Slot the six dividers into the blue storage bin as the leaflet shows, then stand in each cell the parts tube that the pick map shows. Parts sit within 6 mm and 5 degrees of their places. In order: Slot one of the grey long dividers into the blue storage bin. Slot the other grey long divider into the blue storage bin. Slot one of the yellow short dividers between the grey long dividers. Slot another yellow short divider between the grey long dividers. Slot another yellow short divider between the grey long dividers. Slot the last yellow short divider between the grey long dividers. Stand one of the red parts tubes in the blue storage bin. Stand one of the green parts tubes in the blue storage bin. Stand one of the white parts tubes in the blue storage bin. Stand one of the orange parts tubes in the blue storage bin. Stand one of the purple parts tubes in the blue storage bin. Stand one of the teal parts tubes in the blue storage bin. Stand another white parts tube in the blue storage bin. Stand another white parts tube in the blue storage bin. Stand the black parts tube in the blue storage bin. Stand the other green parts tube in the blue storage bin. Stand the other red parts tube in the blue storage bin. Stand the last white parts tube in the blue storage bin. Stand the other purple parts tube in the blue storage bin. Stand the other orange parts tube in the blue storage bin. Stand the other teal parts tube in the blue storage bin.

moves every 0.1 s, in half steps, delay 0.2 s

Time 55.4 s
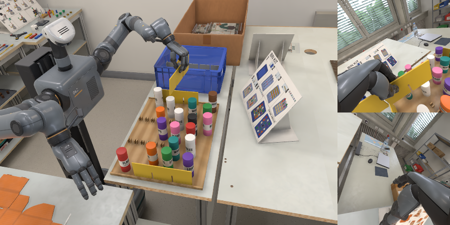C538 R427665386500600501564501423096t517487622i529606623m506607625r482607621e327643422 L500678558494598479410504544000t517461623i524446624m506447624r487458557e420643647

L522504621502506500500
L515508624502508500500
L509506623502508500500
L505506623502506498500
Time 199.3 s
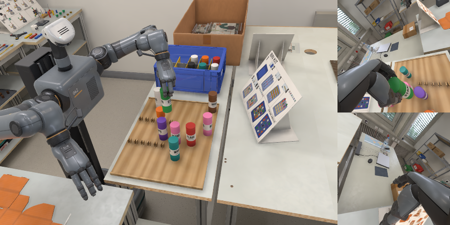C538 R426665386500600501564501423096t517487622i529606623m506607625r482607621e327644422 L482675513496599510467490594037t517481623i526427625m506428624r486458556e460654615

L503496622502502500500e423486594
L503496624e410474586
L503496624500502502500
L505498627500502502500
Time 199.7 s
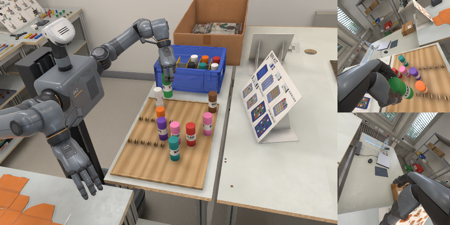C538 R427665386500600501564501423096t517487622i529606623m506607625r482607621e327643422 L484674540497599510468489594037t517481623i526427625m506428624r486458556e444651636

L505498627502502500500
L505498625502502500500
L505498625
L505498625502502500500
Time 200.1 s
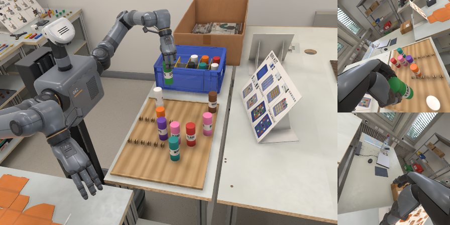C538 R426665386500600501564501423096t517487622i529606623m506607625r482607621e327643422 L484674567496599510470489595037t517481623i526427625m506428624r486458556e421644647

L507498627
L507498627
L505500627502502500500
L505502625
